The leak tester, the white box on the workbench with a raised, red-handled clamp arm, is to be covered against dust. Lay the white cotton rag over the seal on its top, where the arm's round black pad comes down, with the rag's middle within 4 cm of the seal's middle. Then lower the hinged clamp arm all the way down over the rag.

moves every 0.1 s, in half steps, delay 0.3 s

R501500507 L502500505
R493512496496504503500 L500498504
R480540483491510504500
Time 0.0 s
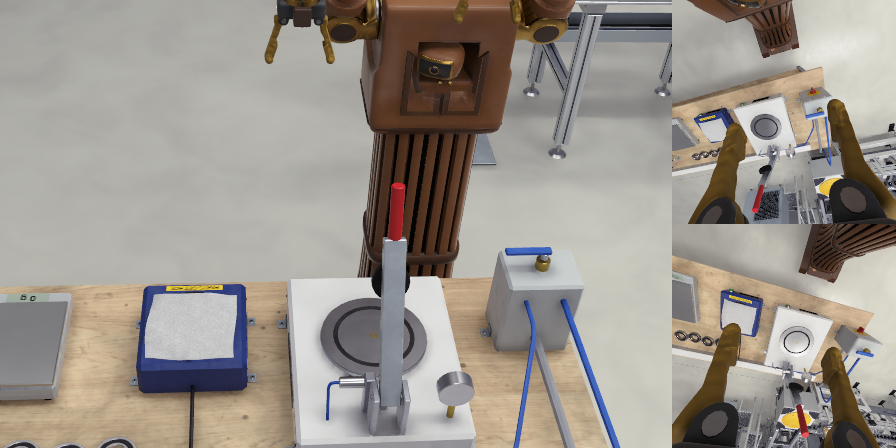C541 R499740644500600500600500508100e522697720 L591730672500600500600500508100e639696731

R467572469484516505500
R456594459481520506500
R452604454478522507500
R449608451476524508500
R449608451475524509500
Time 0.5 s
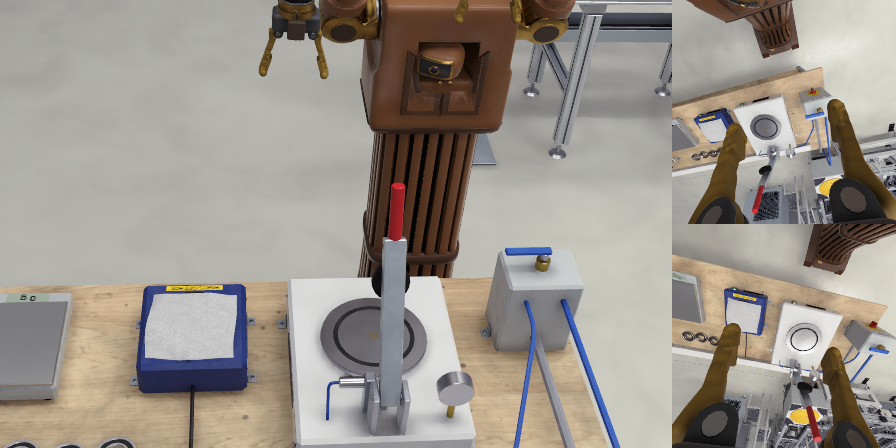C541 R496747640498600494600502501100e523697720 L591730672500600500600500508100e639696731

R446608451475524509500
R448608452475524509500
R446608451475524509500
R447608450475524509500
R446608451475524509500
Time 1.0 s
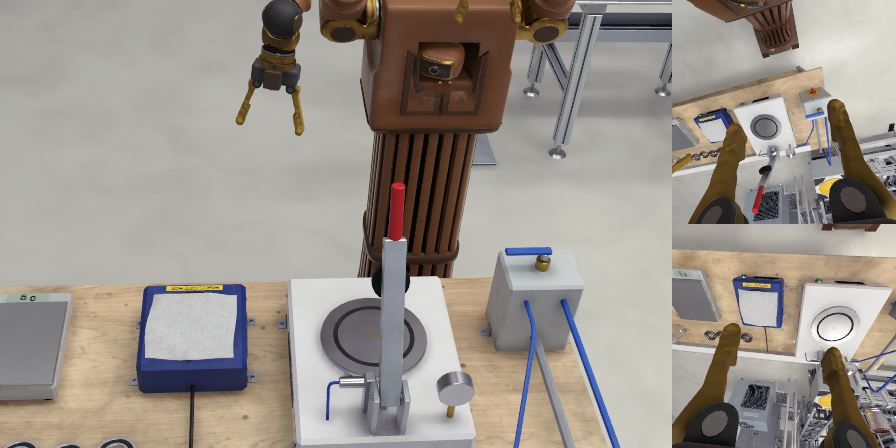C541 R485771628490597479598506483100e521700714 L591730672500600500600500508100e639696731

R448608452475524509500
R448608452475524509500
R448608452476524508500
R446606451476524508500
R446608453476524508500
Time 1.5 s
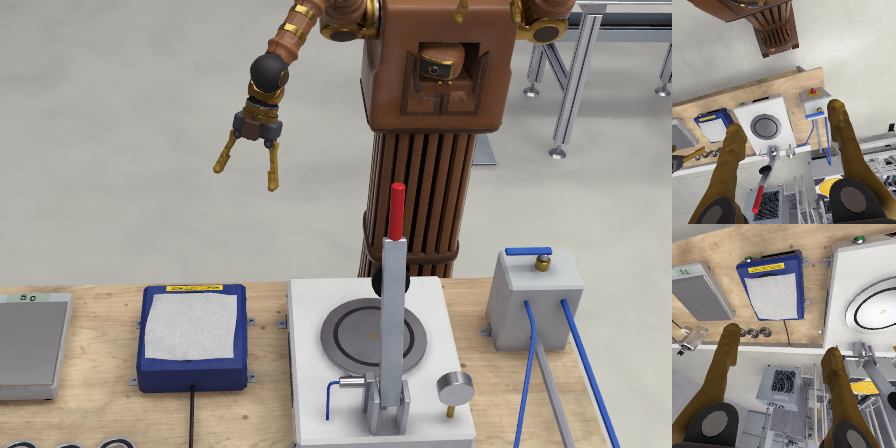C541 R474795616479592465593507464100e518708702 L591730672500600500600500508100e639696731

R446606453475522509500
R448608457475522509500
R449608460475524509500
R452612463477522508500
R455614465478520507500
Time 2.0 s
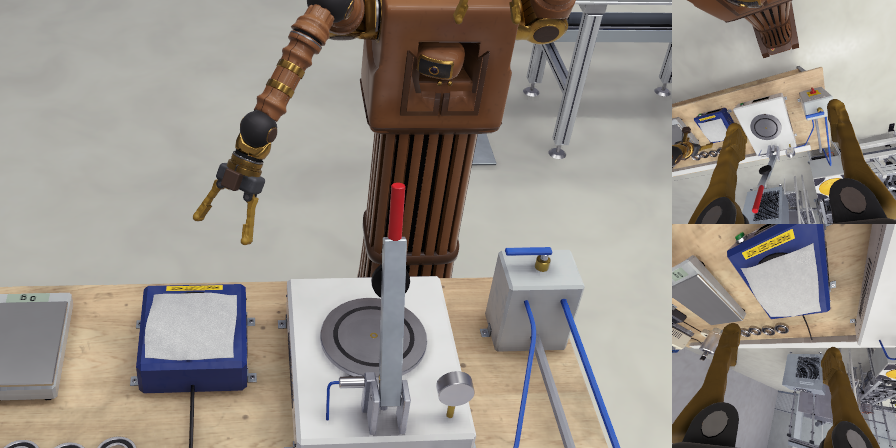C541 R462819605468583455585505448100e513724687 L591730672500600500600500508100e639696731

R458614469484514505500
R462614473
R469602481
R477586488
R486556497
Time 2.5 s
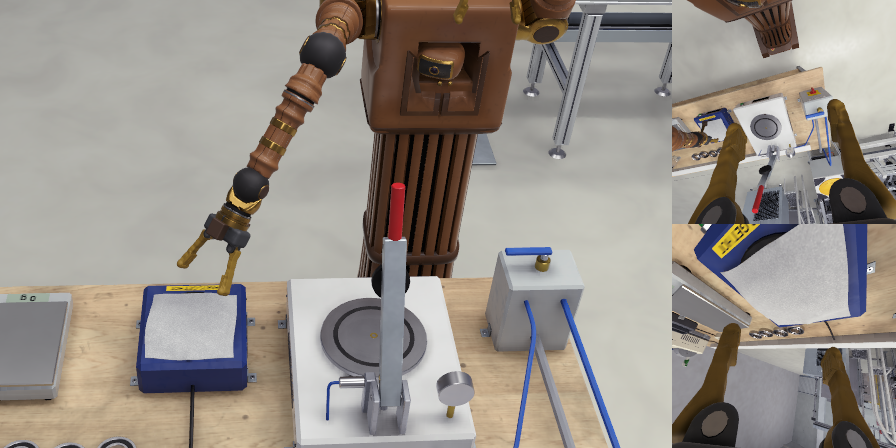C541 R453844595457575450576501435100e510750676 L591730672500600500600500508100e639696731

R491528504
hold
R495494513
hold
hold
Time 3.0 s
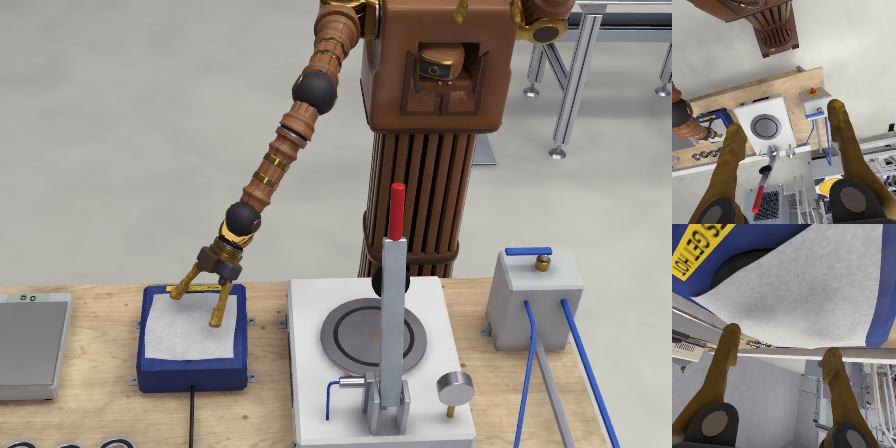C541 R450860591456574449576500435100e507771674 L591729672500600500600500508100e639696731

hold
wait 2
R492490516
hold
hold
R493490514
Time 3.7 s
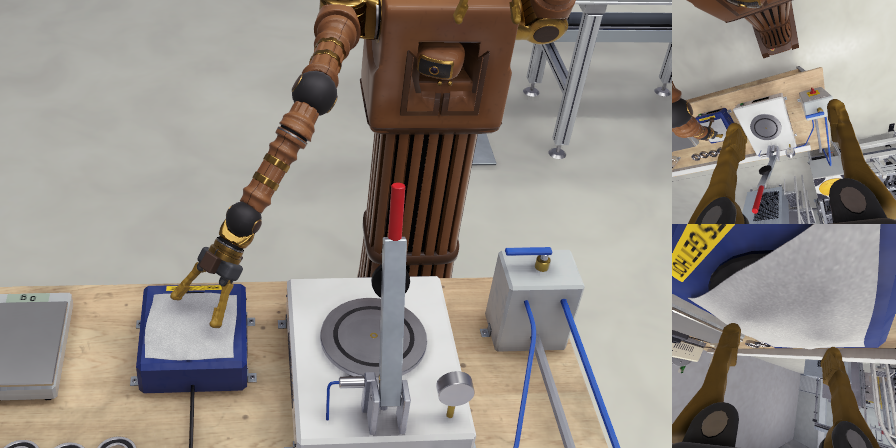C541 R450860591457574449576500435100e507772674 L591730672500600500600500508100e639696731

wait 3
R495494513
R496498512
R496502512
R496504512
R498504512
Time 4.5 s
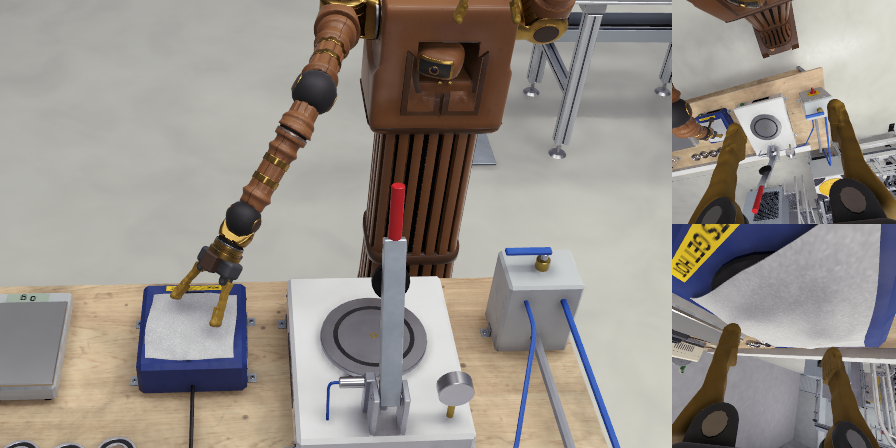C541 R450859591457574449576500435100e507771674 L591730672500600500600500508100e639696731

R498502512
R498502512
R497502514
R494504515
R494504515
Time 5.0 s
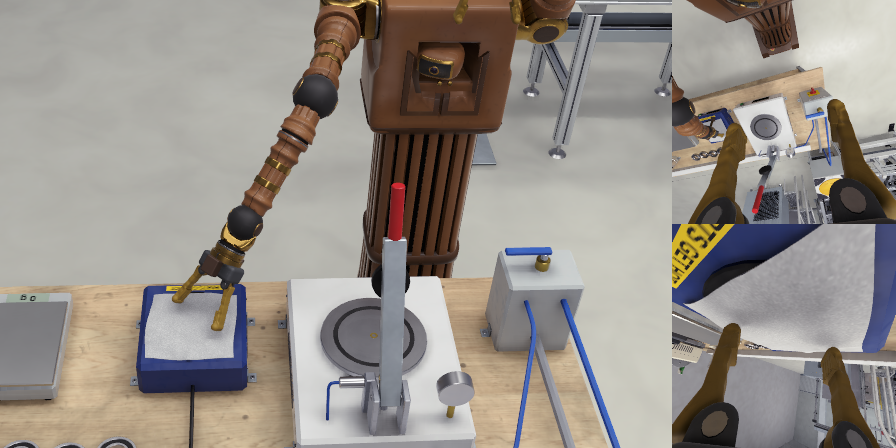C541 R451862591457574449576500435100e508774674 L591730672500600500600500508100e639696731

R493504514
R494490515
L500502504
R492490516
hold
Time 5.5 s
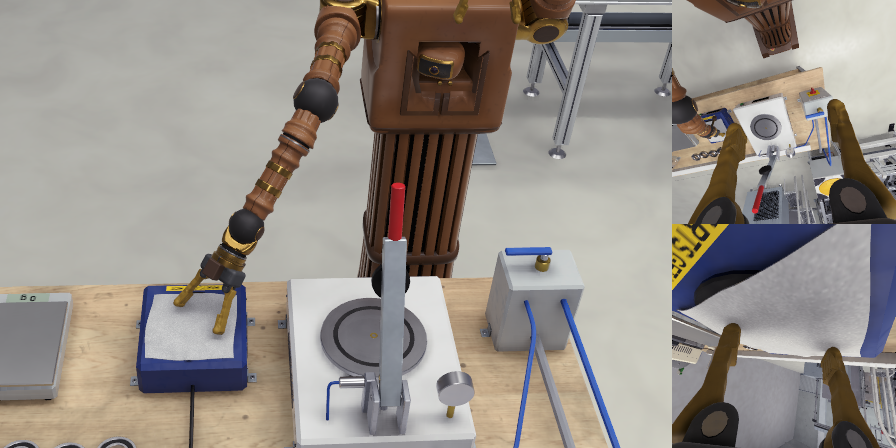C541 R451864590457574449576500435100e508776674 L591729672500600500600500508100e639696731

hold
hold
hold
R493492514500502500460
R492492516500502500460
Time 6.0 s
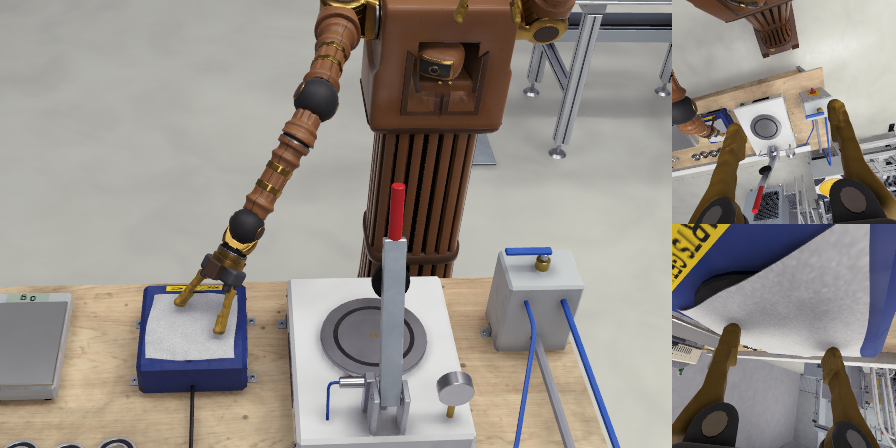C541 R451864590457574449576500435100e508776674 L591730672500600500600500508100e640696731

R492492516499500502460
R491494518499500502490
R489496517499502502490
R489496517500502500490
R490496515500502500490
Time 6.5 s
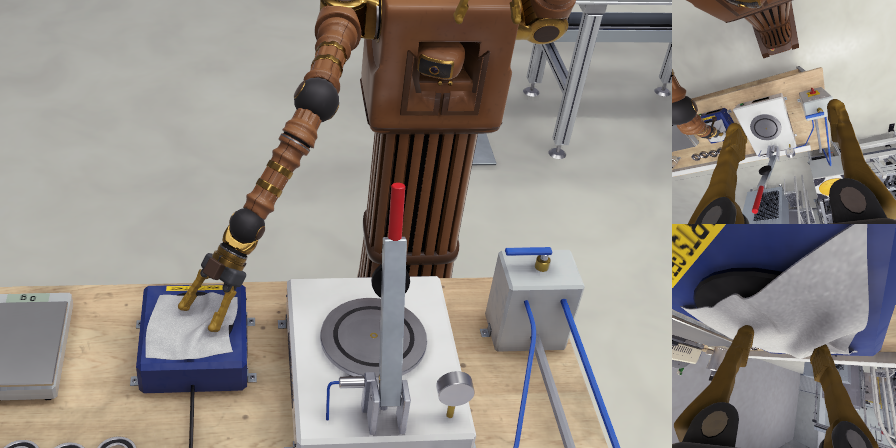C541 R452863590457574449576500436063e508776674 L591730673500600500600500508100e640696731

R491496518500502500490
R491496518500502500490
R491496518500502500490
R489496517500500500490
R489496517500500500490
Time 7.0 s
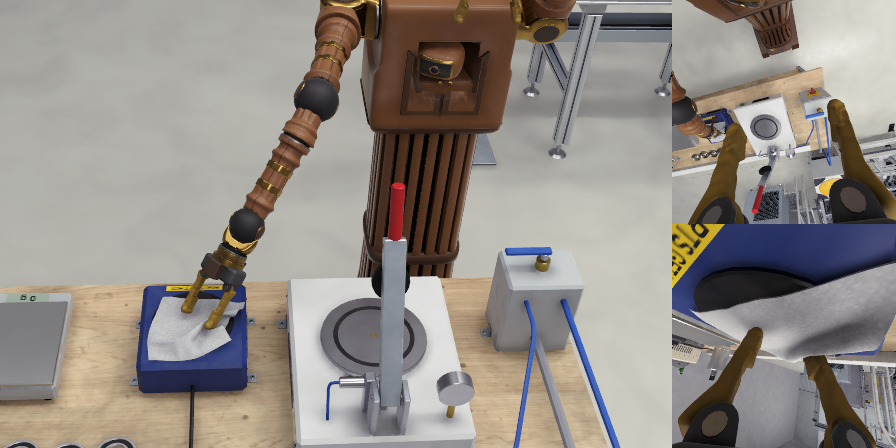C541 R452863590457574449576500435048e508776674 L591730673500600500600500508100e640696731

R489496517500502500490
R492496516500502500490
R492496516500502500490
R492496516499500502490
R492494516499500502490
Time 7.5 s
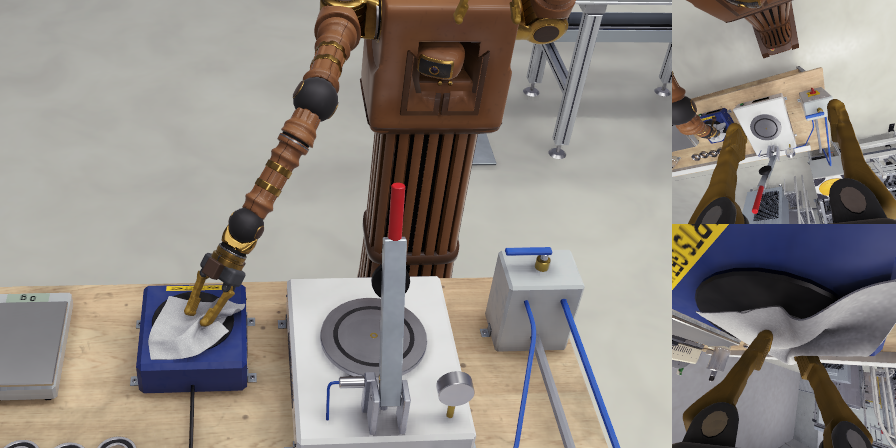C541 R451863590457574449576500435026e507776674 L591730672500600500600500508100e640696731

R492494516500502500494
R492494516500502500500
R492492516500502500495
hold
hold
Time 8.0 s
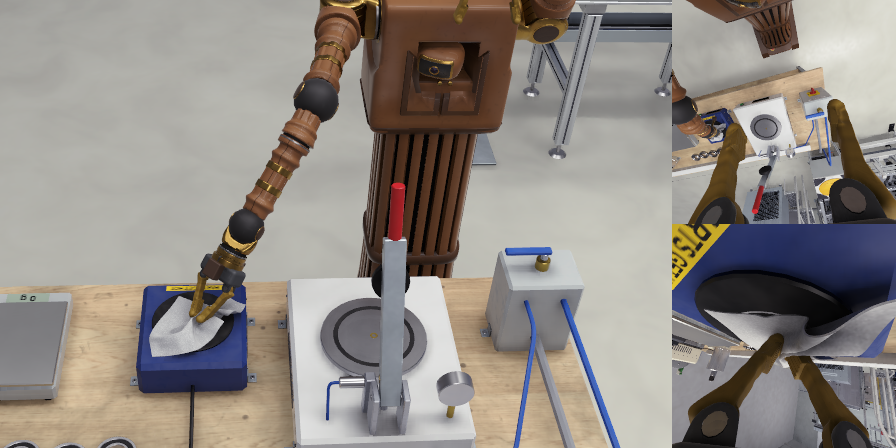C541 R451864590457574449576500435004e508776674 L591730672500600500600500508100e640696731

hold
hold
hold
hold
hold
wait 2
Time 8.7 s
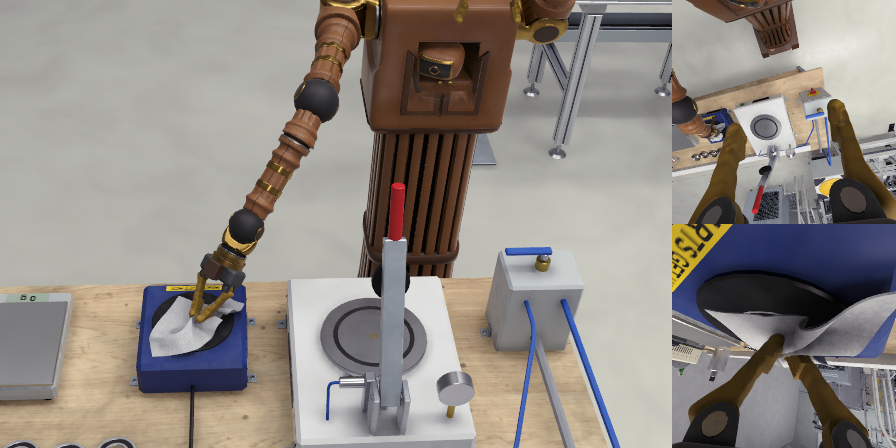C541 R451864590456575450576501435003e508776674 L591730672500600500600500508100e640696731

hold
hold
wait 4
R493468514
R493444514497500501500
R493410512
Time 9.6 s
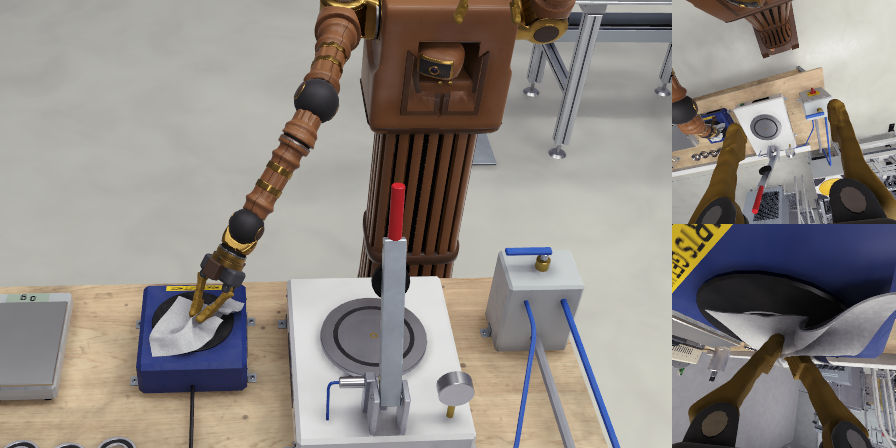C541 R451864591456575450576501435003e508776674 L591730672500600500600500508100e640696731

R495394513498500499500
R503388511498500499500
R519392508498498499500
R549410501498490499500
R581430497498478499500
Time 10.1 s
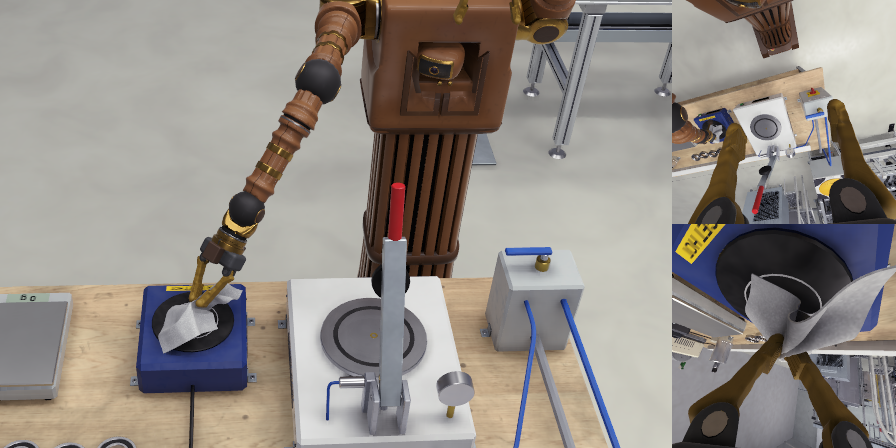C541 R452850591457574449577500436003e508764674 L591730672500600500600500508100e640696731

R605458494500470500500
R620480491500468500500
R627494490500468500500
R631498488500468500500
R631498488500468500500
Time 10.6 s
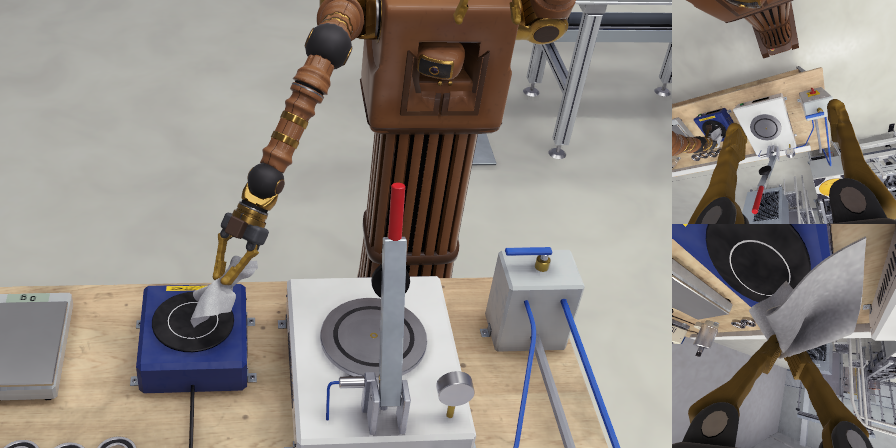C541 R467835589464574443585499447003e513745677 L591730672500600500600500508100e640696731

R631496488500468500500
R630496489500468500500
R632498490500466500500
R632498490498466499500
R632498490498468499500
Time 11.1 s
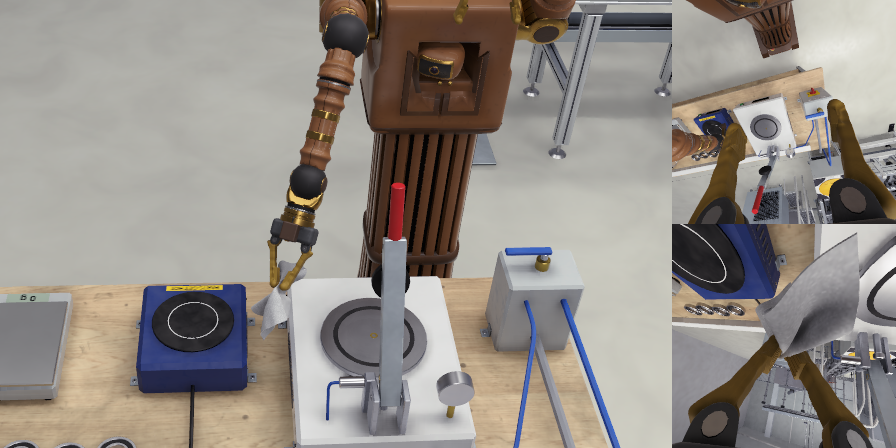C541 R496835585479574436595500468003e521740678 L591730672500600500600500508100e640696731

R630498489498468499500
R629502491500468500500
R613516496500470500500
R592532501500474500500
R562550508499482497500
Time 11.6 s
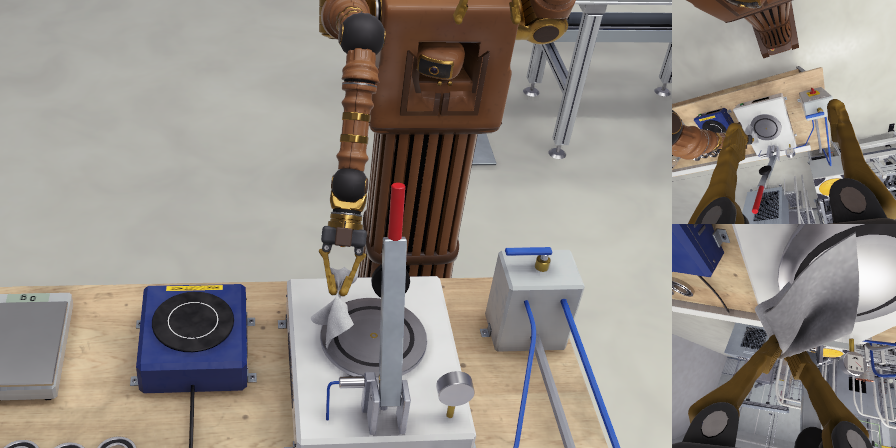C541 R525835582495574432600500492003e529740679 L591730672500600500600500508100e640696731

R535562514
R515568519
R504572522500500500500
R499566520
R495558518
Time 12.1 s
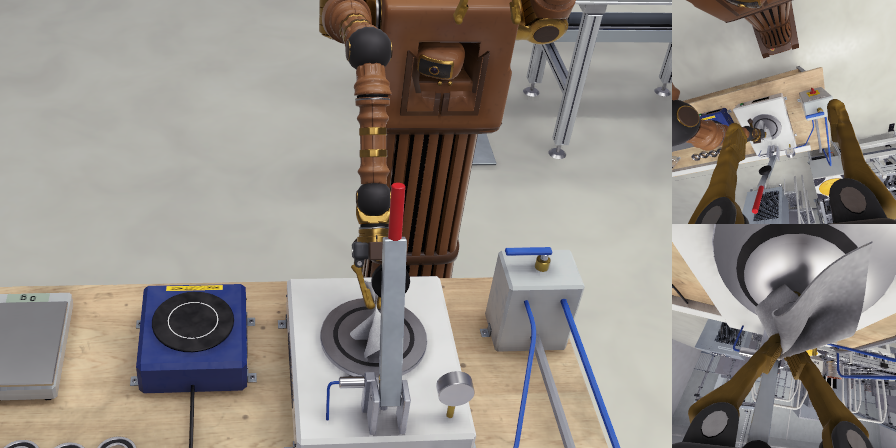C541 R542844582505574433600500507003e533746677 L591730672500600500600500508100e640696731

R494536515
R494516511
hold
hold
hold
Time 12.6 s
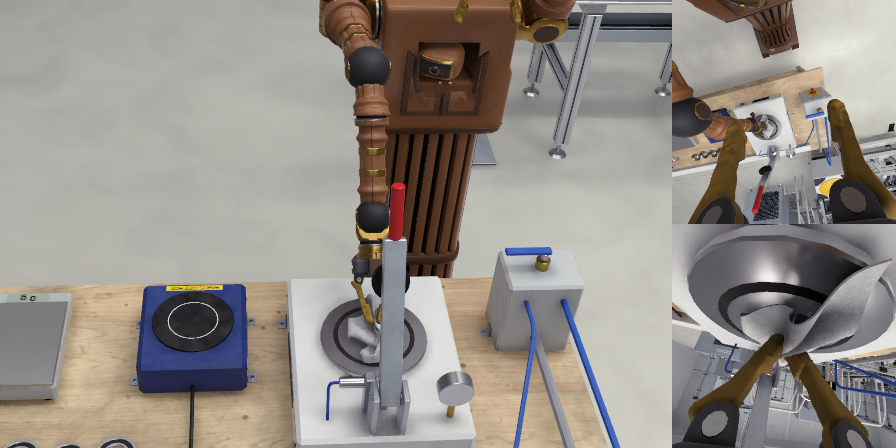C541 R542857585505574433600500507003e533756675 L591730672500600500600500508100e640696731

hold
hold
hold
hold
hold
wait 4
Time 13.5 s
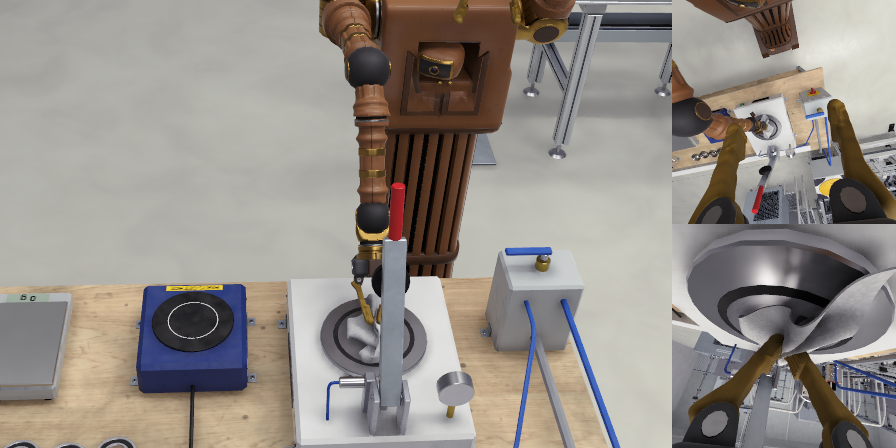C541 R543857585505574433600500507003e533756675 L591730672500600500600500508100e640696731

hold
R495502504
R496504503
R496506500
R496506500502500501500
R495510502
R495510504
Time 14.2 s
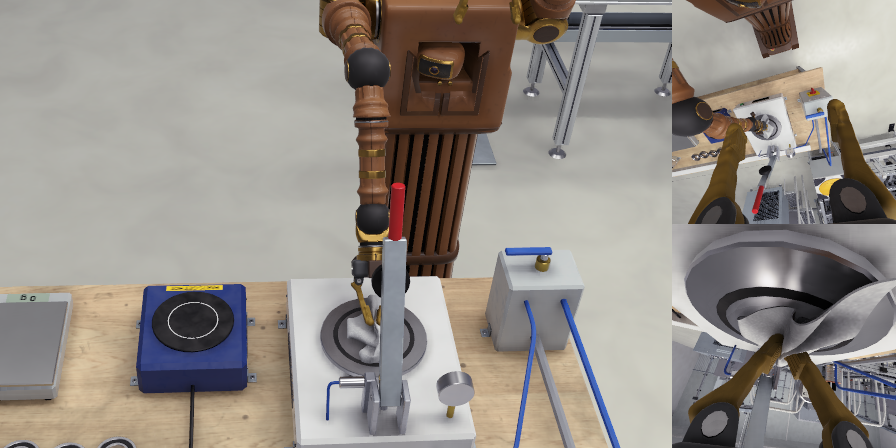C541 R543858585505574433600500507003e533757674 L591730672500600500600500508100e640696731

R494510506
R494510506
R494512506
R494498506
L501502503
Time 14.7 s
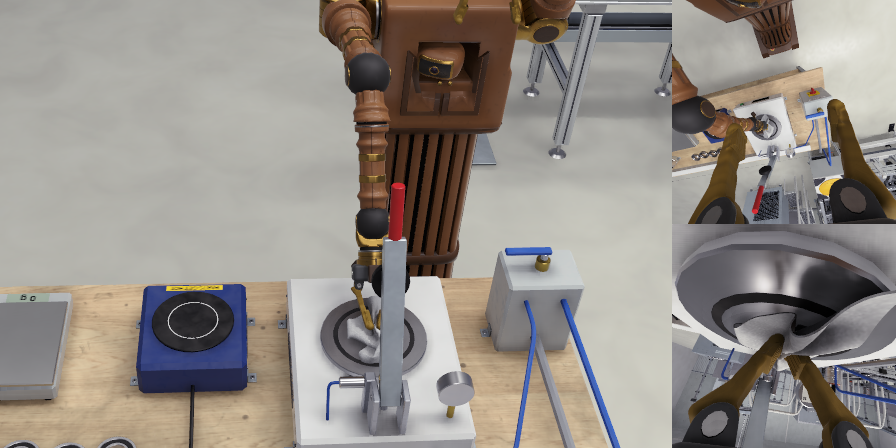C541 R543860584505574433600500508003e534759674 L591730672500600500600500508100e640696731

hold
R494498506
hold
hold
hold
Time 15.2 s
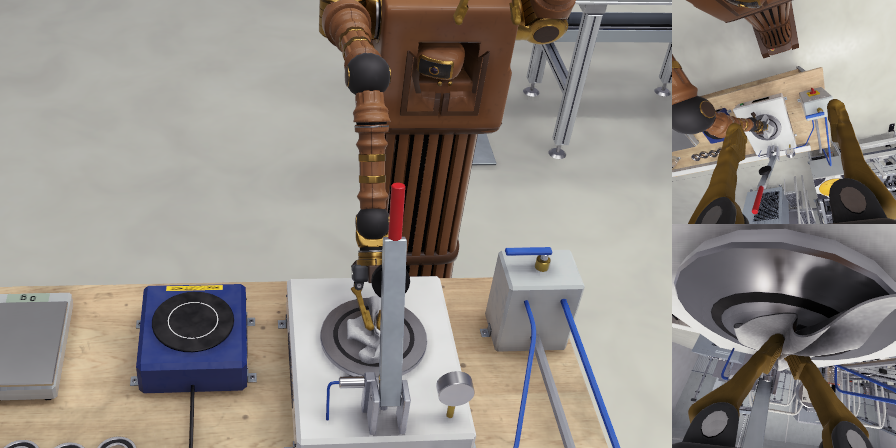C541 R543860584505574433600500508003e534759674 L591730672500600500600500508100e640696731

R494500506500500500540
R494500506500502500540
R494502506500502500540
R496504507500500500540
R494506506500500500540
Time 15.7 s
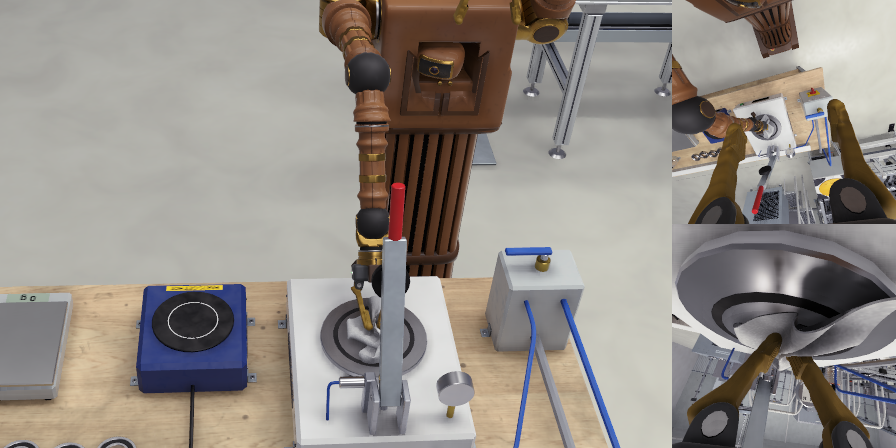C541 R543860584505574433600500508016e534759674 L591730672500600500600500508100e640696731

R494504506500500500536
hold
hold
R494500506
hold
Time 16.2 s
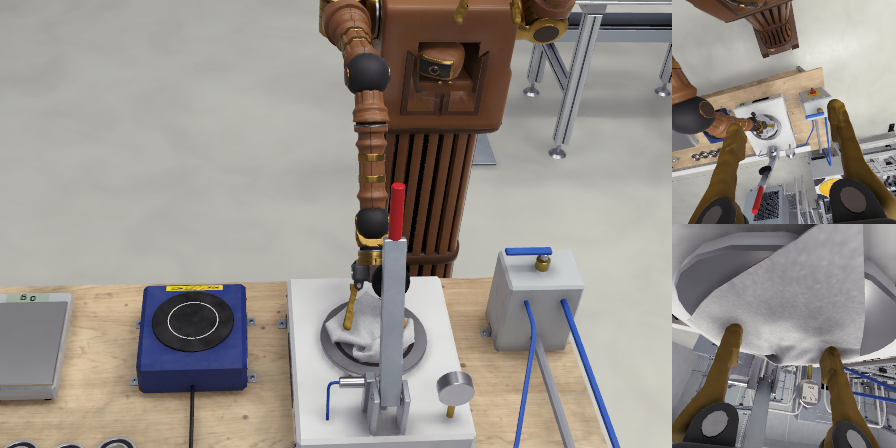C541 R543860584505574433600500508100e533759674 L591730672500600500600500508100e640696731

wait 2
R494478506
R494454506500502500490
R495426504500502500490
R498412504497500501474
R497396501493500501500
R497386501491500500500
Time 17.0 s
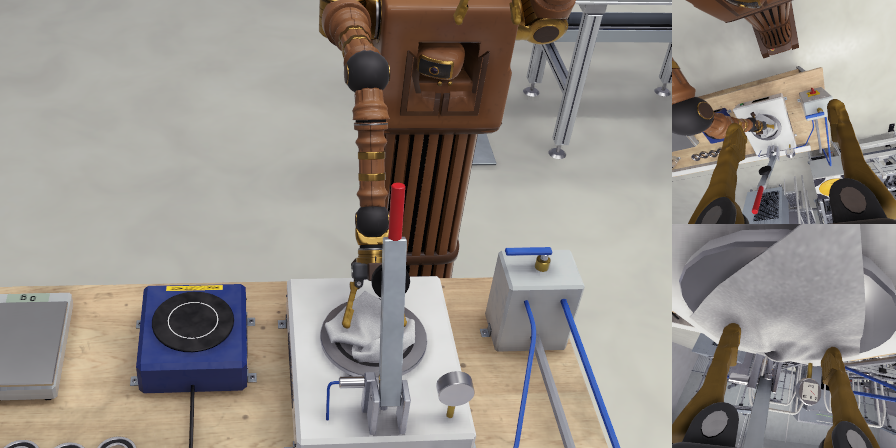C541 R543857584505574433600500508096e533757674 L591730672500600500600500508100e640696731

R496376500489502499500
R497372501488502498500
R498370499487500500500
R498368499487500500500
R498370499487500500500
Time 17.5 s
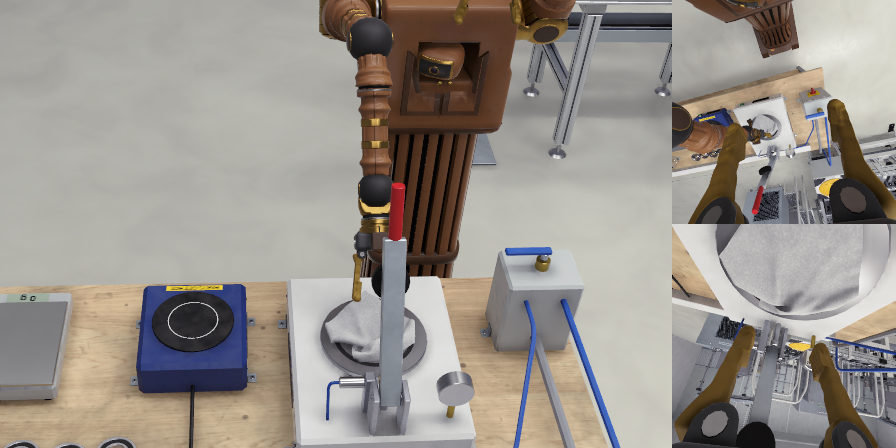C541 R543835584505571430600500507070e533740679 L591730672500600500600500508100e640696731

R498368499488500498500
R498370499488500498500
R496368498487502500500
R497370494487502500500
R498370490488502501500
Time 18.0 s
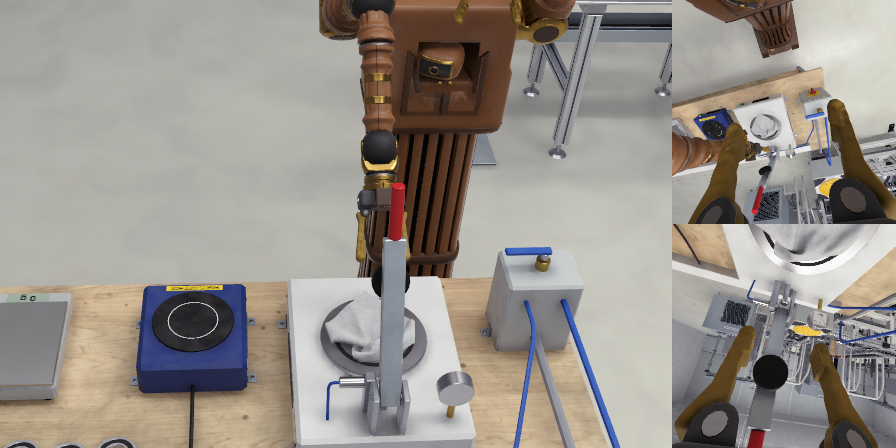C541 R543807583506564423600500507070e533723689 L591730672500600500600500508100e640696731

R499372484
R500376479496500500500
R500390479
R499410481
R498444490
